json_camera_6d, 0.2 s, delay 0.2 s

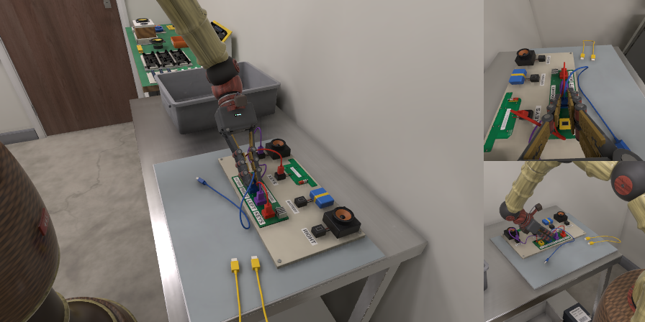R 24 37 698, 26 96 -12, -93 22 -29, 14. Camera 507, 0 -81 -59
{"arm": {"position": [0.024, 0.037, 0.698], "rotation": [0.253, -0.189, -0.949, -0.931, 0.220, -0.292], "gripper": 0.014}}

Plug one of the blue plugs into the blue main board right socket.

{"arm": {"position": [0.022, 0.047, 0.705], "rotation": [0.258, -0.169, -0.951, -0.931, 0.221, -0.291], "gripper": 0.000}}
